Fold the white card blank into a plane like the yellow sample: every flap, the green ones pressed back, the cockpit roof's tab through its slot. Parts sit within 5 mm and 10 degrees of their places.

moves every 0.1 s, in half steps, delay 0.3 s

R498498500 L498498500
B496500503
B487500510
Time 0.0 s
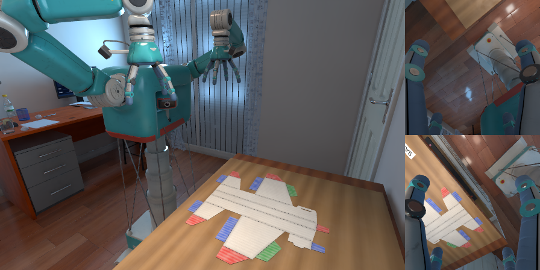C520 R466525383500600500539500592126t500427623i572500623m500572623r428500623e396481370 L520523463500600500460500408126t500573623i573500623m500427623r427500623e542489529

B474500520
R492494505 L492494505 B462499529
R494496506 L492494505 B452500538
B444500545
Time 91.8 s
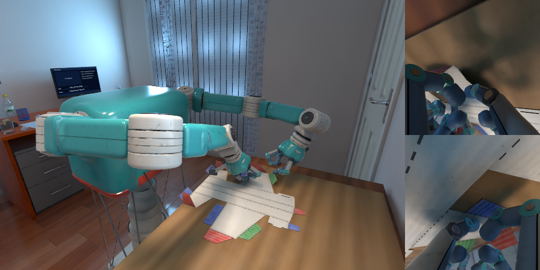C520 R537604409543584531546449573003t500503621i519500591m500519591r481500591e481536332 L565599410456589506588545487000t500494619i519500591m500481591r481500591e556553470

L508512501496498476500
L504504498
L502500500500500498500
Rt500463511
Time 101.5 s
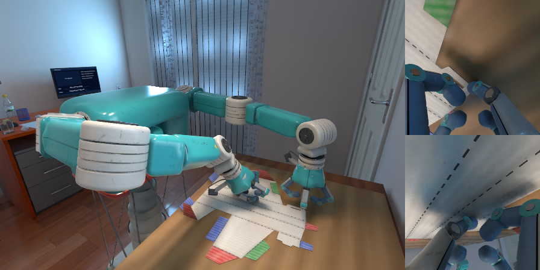C520 R539603381558580516548450572003t500503621i519500591m500519591r481500591e469535316 L573603370500600500548500588006t500500623i519500591m500481591r481500591e532547431

Rt500493504 Lt500501501
Rt500490506
R498506502t500489507 L498504498
R498492502t500490506 L498494498t500502502
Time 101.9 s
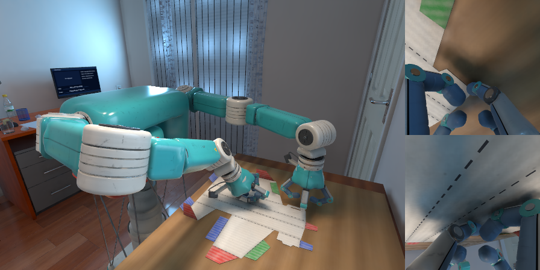C520 R539605381558580516548450572000t500508618i519500591m500519591r481500591e469536316 L573603370501600500548500588005t500499622i519500591m500481591r481500591e533547431

R498478502t500489507e502476504 L496484498
R500470500t500488507e500472506 L498474500
R496468502t500491505 L496470504t500499499
R484478495499496508500t500501499 L487480507498500502500
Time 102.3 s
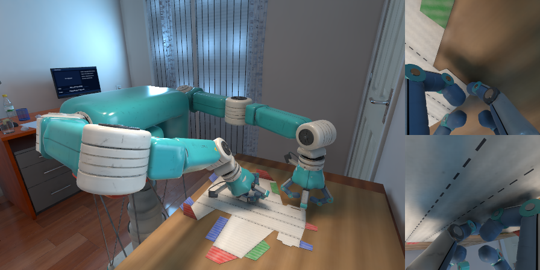C520 R539604381558580517548450572002t500504621i519500591m500519591r481500591e469534316 L573602370500600500548500588006t500500624i519500591m500481591r481500591e533547431

R473490488499492516500t500505497 L477494516496500504500
R467496484499490518500 L468500522494500504500e559500570
R451498477499488522500 L454498529492500503500
R432500467500486526500 L439500536492500505500
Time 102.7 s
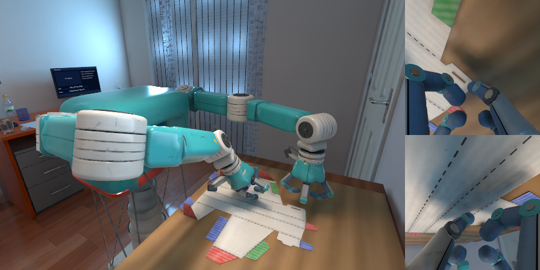C520 R537599380554582517549453573010t500496625i519500591m500519591r481500591e467528316 L571598371500600499548501587006t500500623i519500591m500481591r481500591e539545437

R424500465500486530500 L427500543489502507500
R420502463498486532500 L419502549489502507500
R428504467498486530500 L414502550489502507500
R440508472498484530500 L414504550489502507500e522510562
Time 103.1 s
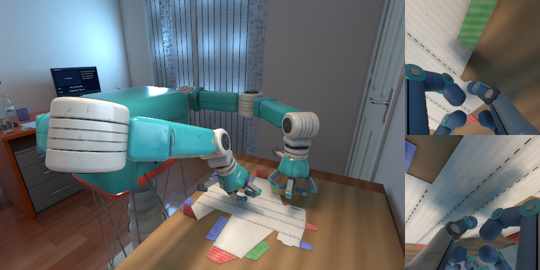C520 R525600374538590521549462578007t500499623i519500591m500519591r481500591e460525310 L560599377497600493548508587006t500500623i519500591m500481591r481500591e550546454

R461506483499488522500 L419504547492502505500
R484500493 L425502547492502505500
R496498500500500502500 L433502542489502507500
L444500532489502507500
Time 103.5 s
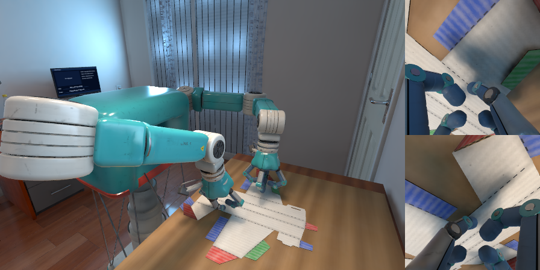C520 R510601367514596522548474584007t500499623i519500591m500519591r481500591e455524306 L542600387492598485548517586006t500500623i519500591m500481591r481500591e556548468

L462500522494500506500
hold
L498498502
hold
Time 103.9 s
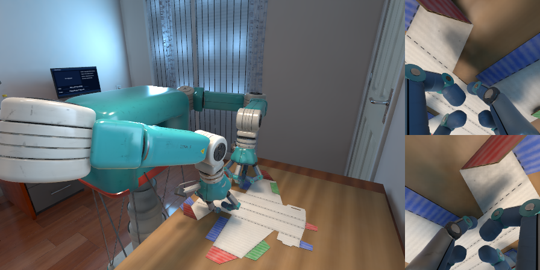C520 R509601367512597522548475584007t500499623i519500591m500519591r481500591e455524306 L529601395488597478548525584006t500500623i519500591m500481591r481500591e557551476

hold
hold
hold
L498496500
hold
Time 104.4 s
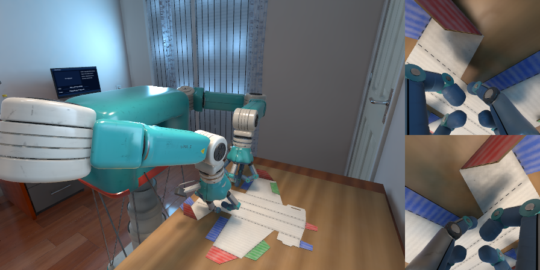C520 R509601367512597522548475584007t500499623i519500591m500519591r481500591e455524306 L528601395487597478548526584006t500500623i519500591m500481591r481500591e557551476

hold
R496506500 L496504500
R492512499 L492510499
R492510503 L490510501
R491506507 L488506503
R489504511 L486502505
R489502515 L486500505500502500500
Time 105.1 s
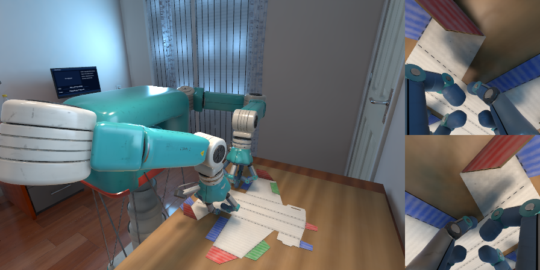C520 R509603367512597522548475584006t500501623i519500591m500519591r481500591e455525306 L527602395487597478548526584006t500500623i519500591m500481591r481500591e557552475

R493502522t500497502e513496511 L491498513
R496502530t500496503e519494515 L496498524
R499502538 L500498534
R499502542t500495503 L501498538t500502501
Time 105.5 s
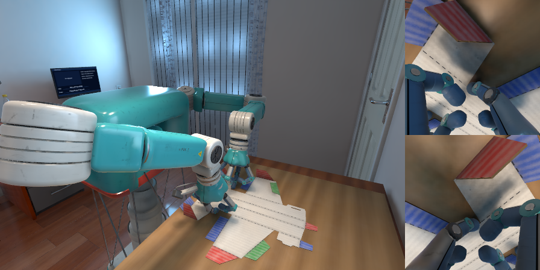C520 R507604369513597522548474584004t500503622i519500591m500519591r481500591e456525307 L525603396487597478549526583005t500499623i519500591m500481591r481500591e557553476

R499502546 L501498542
R501502550t500494503 L501498544
R501504550 L501498546
R499504546 L501498542t500502502
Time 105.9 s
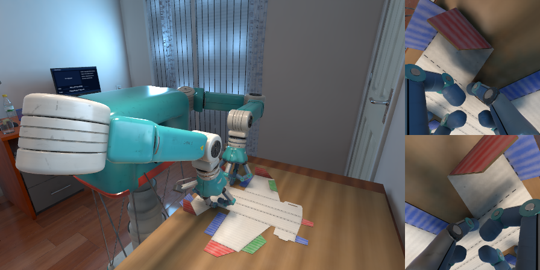C520 R507603376513597522548475584004t500502622i519500591m500519591r481500591e461524311 L525603403487597478549526583005t500499622i519500591m500481591r481500591e558553483

R499504542 L500498536t500503502e501490538
R500504534 L500498530
R501502516t500495503 L507496519
R502498500 L512492507
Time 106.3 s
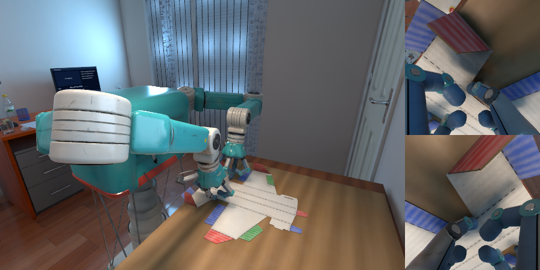C520 R508603384513597522548475584006t500501623i519500591m500519591r481500591e466524316 L525603412487597477549526583005t500499623i519500591m500481591r481500591e558551492

R502490496 L510484501t500503501
R502482498t500496502 L502478498t500501500
R500484500t500499500 L498482500t500499499
Rt500503498 Lt500498499
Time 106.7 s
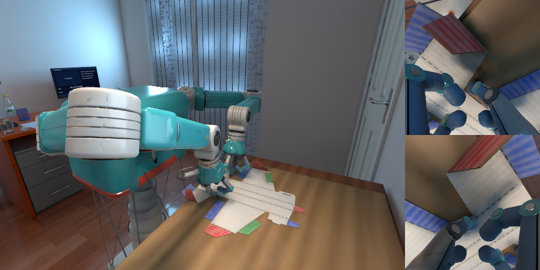C520 R508603387512597522548475584007t500499624i519500591m500519591r481500591e467524317 L527602415487597478549526583007t500501624i519500591m500481591r481500591e558550495

hold
Rt500503499
L502498498
L513496487502500498500
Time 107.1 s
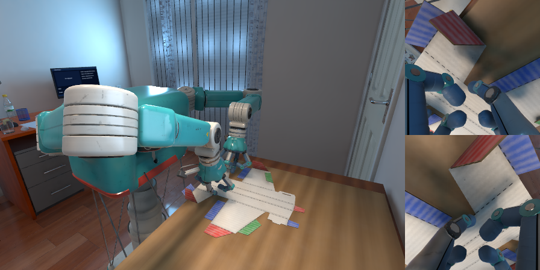C520 R508601387512597522548475584008t500498624i519500591m500519591r481500591e466523317 L527600415487597478549526583006t500500623i519500591m500481591r481500591e558549495

L526494472506500496500
L539494461508500495500
R502496500500500498500 L547496453506500494500
R522496499501506488500e500492502 L552496447506500494500
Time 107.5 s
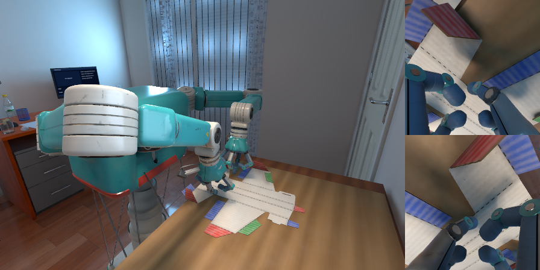C520 R508601387512597522548475584006t500500624i519500591m500519591r481500591e466523317 L530599412488597480549524584006t500500623i519500591m500481591r481500591e558548491

R546494497502514476500 L556496444506500494500
R567496495500518470500 L560496440506500494500
R579498493500518470500 L562498438508500495500
R583500494500516468500 L562498438506500494500
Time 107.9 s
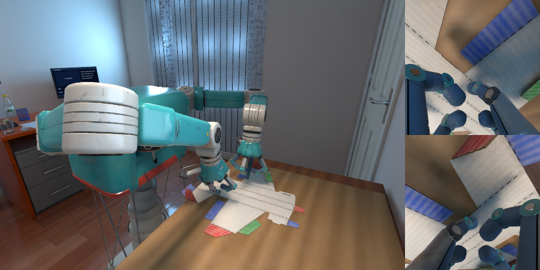C520 R514600386522595522549470582006t500500624i519500591m500519591r481500591e467522317 L542599401491599485550517585006t500500623i519500591m500481591r481500591e558547480

R581502491500516468500 L562498438506500494500
R571504495500516470500 L560498440506500494500
R557506494500516472500 L558498440506500494500
R532504498501510480500 L556500444506500494500
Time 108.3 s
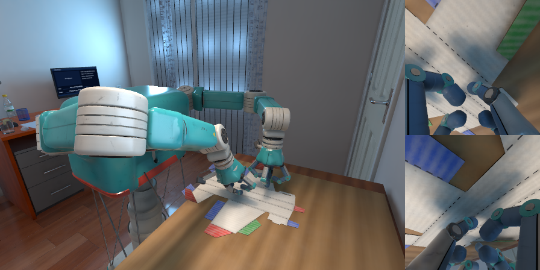C520 R532601385545587518551458575006t500500624i519500591m500519591r481500591e470525320 L556599388494599491550511586006t500500623i519500591m500481591r481500591e555547465

L551500451506500494500
L543502459506500494500
R498498500 L532506468506500494500
R498506500 L519508483
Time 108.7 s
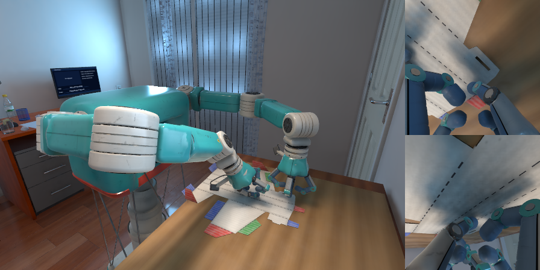C520 R540602384558580515550450571006t500500624i519500591m500519591r481500591e472531320 L568600376498600496551504586006t500500623i519500591m500481591r481500591e546546447

R498514500 L508510495
R498518502e506508504 L504510502
R498520502e506506506 L500508502
R498516502t500497501e504510502 L500504500
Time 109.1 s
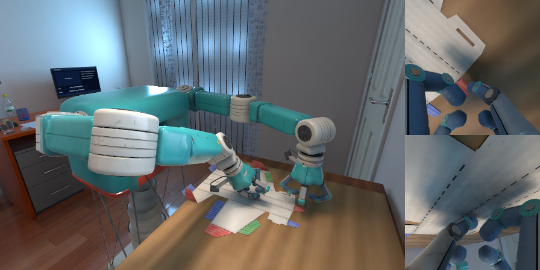C520 R540603384558580515550450571004t500502623i519500591m500519591r481500591e472532320 L572602372500600499552501586006t500500623i519500591m500481591r481500591e537546435

Re504514502
Rt500492504
Rt500491506 L498502500500500500500t500501501
Rt500489507
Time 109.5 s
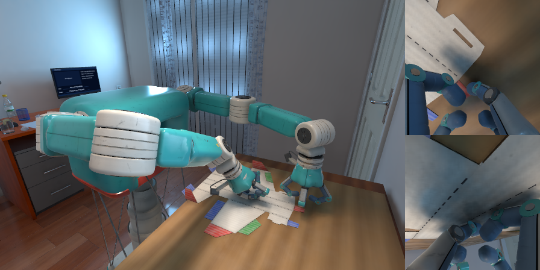C520 R540605384559580515550450571000t500508618i519500591m500519591r481500591e472533320 L573603372500600500551500586005t500499623i519500591m500481591r481500591e537547435

Rt500488507
Rt500487508 Lt500502501
R498512502t500486508
R498516500t500485509
R498518500t500485508 Lt500502502
Rt500484509 Lt500502502
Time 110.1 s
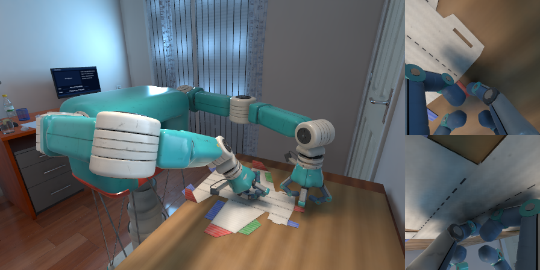C520 R540605384559579515549450571000t500507618i519500591m500519591r481500591e472533320 L573603372500600500551500586005t500499623i519500591m500481591r481500591e537547435

Rt500480510 Lt500503502
Rt500482510
Rt500481510 L500504500
Rt500480511 L500502498
Rt500479511 L500502494t500504501
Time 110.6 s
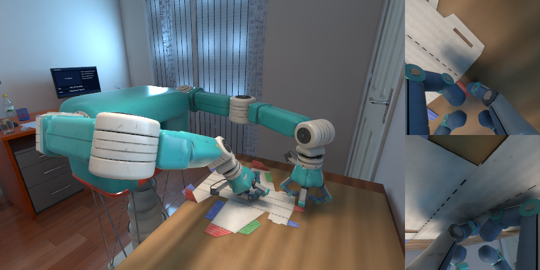C520 R540605384559579515549449571000t500508618i519500591m500519591r481500591e472533320 L573603372501600499551500586005t500499623i519500591m500481591r481500591e537547435

Rt500477511 L495502486
R498518500498502504500t500473512 L489502479
Rt500475512 L491502483492500505500
Rt500474512 L496504494481500513500t500500501
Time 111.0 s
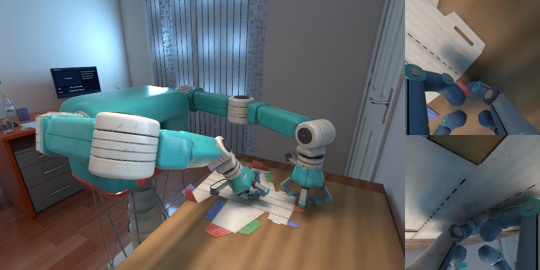C520 R540605384559579515549449571000t500507619i519500591m500519591r481500591e472533320 L572602371500600500551500586008t500502624i519500591m500481591r481500591e534547432

Rt500473512 L502504504475500516500t500499500
Rt500472511 L502502504473500518500t500498500
L500500502477500514500t500497499e539512549
Rt500472511 Lt500496498
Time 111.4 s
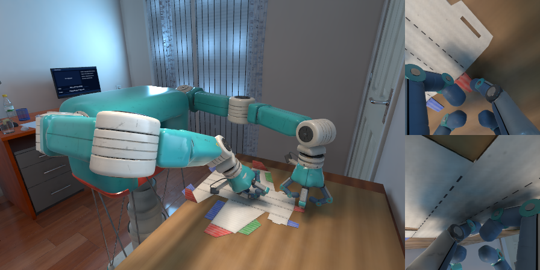C520 R540604384560579515550450571000t500505620i519500591m500519591r481500591e473533320 L572602369494599489551512585010t500504625i519500591m500481591r481500591e539548438

Rt500470512 Lt500495498
Rt500469512 Lt500495497
Lt500494497
Rt500466511 L498500496496500504500t500494496
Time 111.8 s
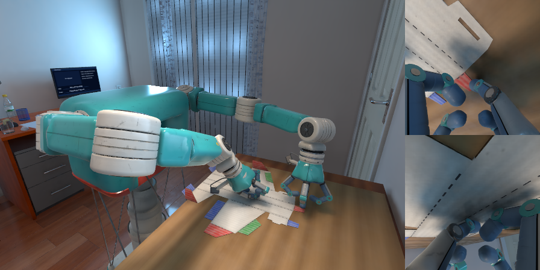C520 R540604384560579515549450571001t500505621i519500591m500519591r481500591e473532320 L572602370489597479550523583010t500504625i519500591m500481591r481500591e544549444

Rt500465511 L498498498490500503500t500493496
L498498498486500503500t500492495
L498496498484500505500t500491495
R496526496 L496492498484500503500t500491495
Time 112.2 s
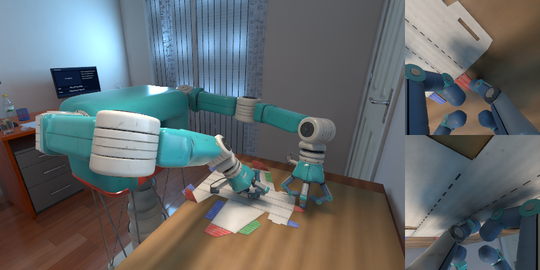C520 R540604384560579515549449571002t500504621i519500591m500519591r481500591e472532320 L572602370488596477550526583009t500504625i519500591m500481591r481500591e546550446

Rt500470510 L494492498482502501500
L494492498480502497500t500490494
L492492497482500493500
L492490497487500491500t500489494
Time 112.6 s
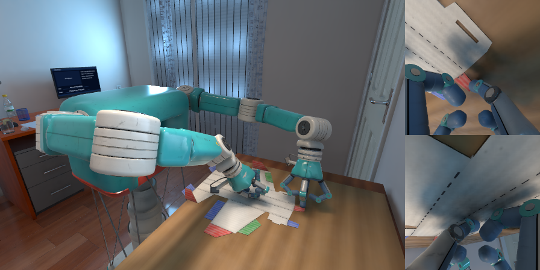C520 R540604384560579515549449571002t500504622i519500591m500519591r481500591e472532320 L572601370487593466550536579009t500503625i519500591m500481591r481500591e550553454

Rt500469511 L492492495486502493500t500489493e512498529
L492492495486502493500t500489493e512496527
Rt500468511 L490490497488502495500t500489493e508502523
L490490495490502495500t500489493
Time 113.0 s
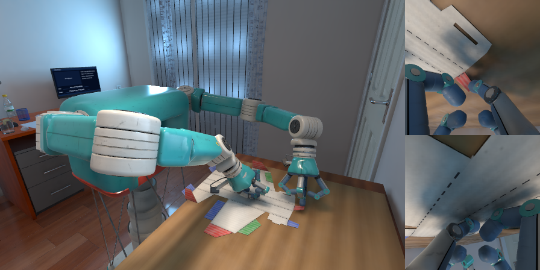C520 R540604384560579515549450571002t500504621i519500591m500519591r481500591e473532320 L571601371493590457553540575008t500502624i519500591m500481591r481500591e553554462

Rt500468511 L490492495490502495500t500489493
Rt500468511 L494496498492500497500t500496497
Lt500506504
L504500500502500500500t500508505
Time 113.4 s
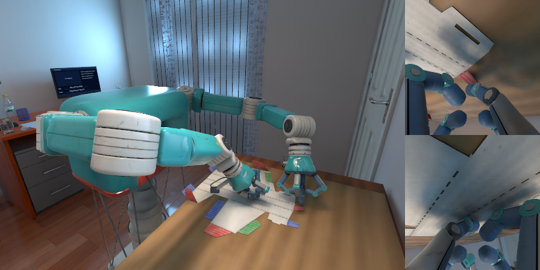C520 R540604385560579515549449571003t500503621i519500591m500519591r481500591e473532321 L570599370496587451556543571000t500492618i519500591m500481591r481500591e555554466

Rt500467511 L506504498512498503500t500506504
L514504501518496501500
L522502505519496493500
L524500504519496489500
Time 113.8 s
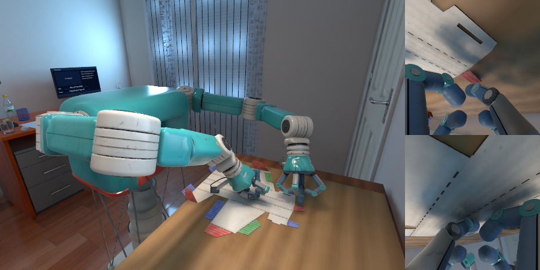C520 R540604385560579515549449571003t500503621i519500591m500519591r481500591e473532321 L570600371496588452555542572004t500499622i519500591m500481591r481500591e554554465

L521502489517496489500
Rt500466512 L512504477515496491500
L498506470515496493500
L494504476510498495500
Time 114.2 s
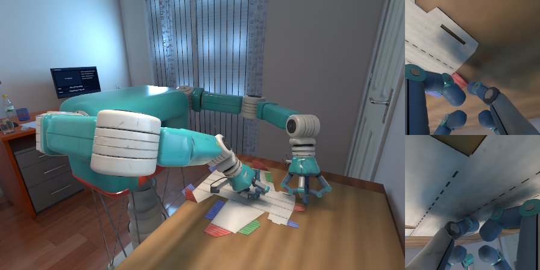C520 R541604385560579515549449571004t500502621i519500591m500519591r481500591e473532321 L575600371502593464555529579005t500500623i519500591m500481591r481500591e552550458

Rt500464511 L495502486504498496500
Rt500465511
hold
Rt500466510
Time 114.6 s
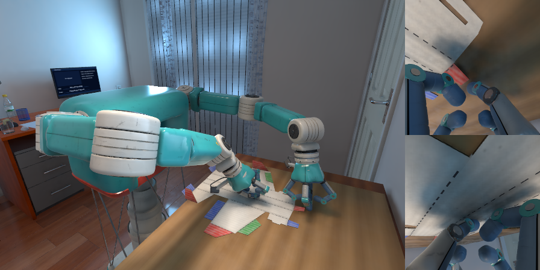C520 R540604385560579515549449571003t500503622i519500591m500519591r481500591e473532320 L575601366507596471554521582005t500500623i519500591m500481591r481500591e548549450

hold
L502500500
Rt500465511 L504502500
hold
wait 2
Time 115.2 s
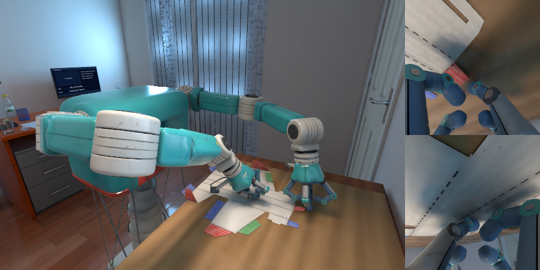C520 R540604385560579515549449571004t500503622i519500591m500519591r481500591e473532321 L575602366507596471554520582005t500500623i519500591m500481591r481500591e548549450

L494502502
Rt500466510 L488506505500502500500
L487498507
L492488505
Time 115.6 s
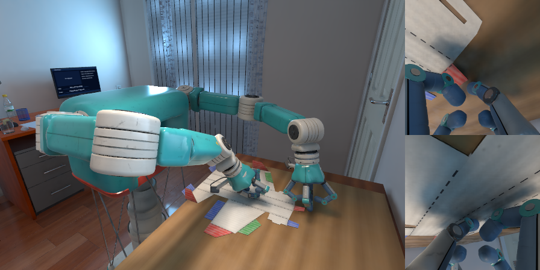C520 R540603385560579515549449571004t500502622i519500591m500519591r481500591e473532321 L574602366507596471554521582005t500500623i519500591m500481591r481500591e548549450

L492484505
L490486505
L485488509
L481492511t500502501
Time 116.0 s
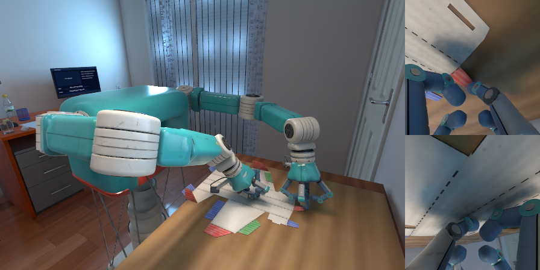C520 R540604385560579515549449571004t500503621i519500591m500519591r481500591e473532321 L572600368508595471555521581005t500499623i519500591m500481591r481500591e549549453

L479498511
Rt500465511 L481502509
L486508505t500504503
R496526494 L492512501t500505503
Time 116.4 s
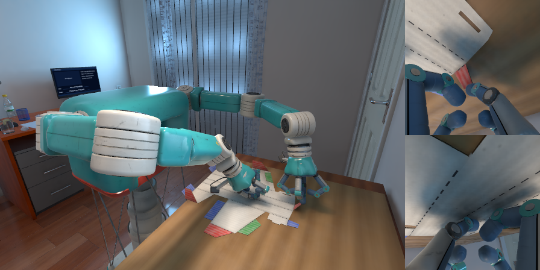C520 R540603385560579515549449571004t500502621i519500591m500519591r481500591e473532321 L570597370508595471555521581003t500497621i519500591m500481591r481500591e551547455

R496522494t500465511 Lt500506504
R496518494 Lt500507504
R494516494 Lt500508504
R495512492 Lt500509505
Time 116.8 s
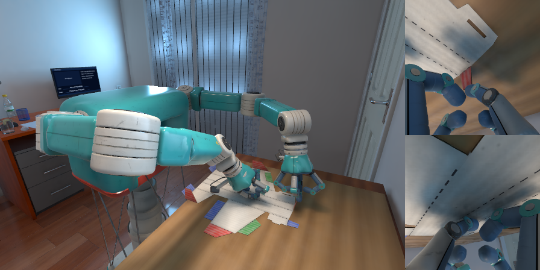C520 R541603385560579515549449571005t500501622i519500591m500519591r481500591e473532321 L569597370508595470555521581002t500496621i519500591m500481591r481500591e551547456

R495510492t500468510 Lt500510505
R495508492t500470509 Lt500510506
Lt500511506
R497512490t500471507 Lt500511506
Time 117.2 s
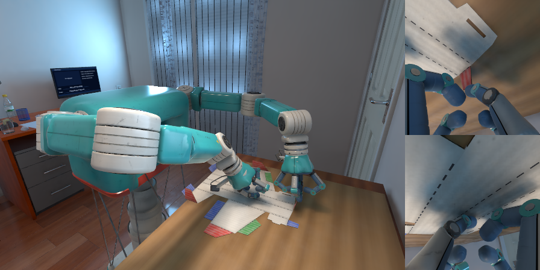C520 R540602385559579515549450571009t500497625i519500591m500519591r481500591e473531321 L569597370507595470555521581002t500497621i519500591m500481591r481500591e551547456

Rt500472507 Lt500512506
Rt500473507
Rt500475506 Lt500512506
Rt500476506 Lt500513506
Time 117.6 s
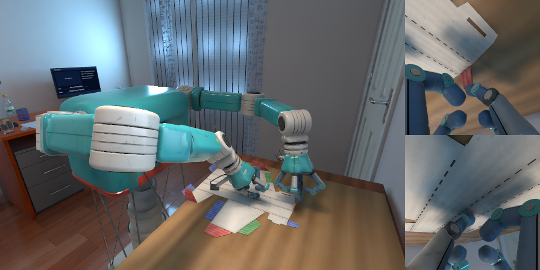C520 R540601385559579515549450571011t500495626i519500591m500519591r481500591e472531321 L569597370507595470555521581003t500497622i519500591m500481591r481500591e551547456

Rt500477506
R498516494t500478506 Lt500514506
Rt500479505
Rt500480505
Rt500481505
Rt500482505
R498512496t500483505 L500518500t500513507
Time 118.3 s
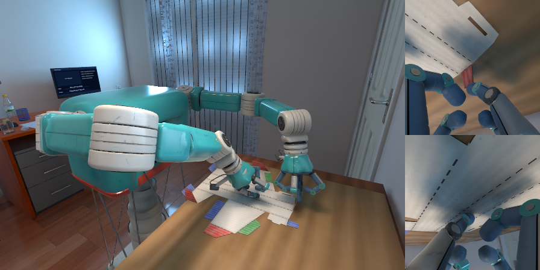C520 R540601384559579514550450571012t500494626i519500591m500519591r481500591e472530321 L568597370507595470555521581005t500499622i519500591m500481591r481500591e551547456

R498508498t500484505 L506522496
R498500498500500502500 L511526493t500514507
R498496498 L513532491
R498492496t500487505 L513526493t500514506
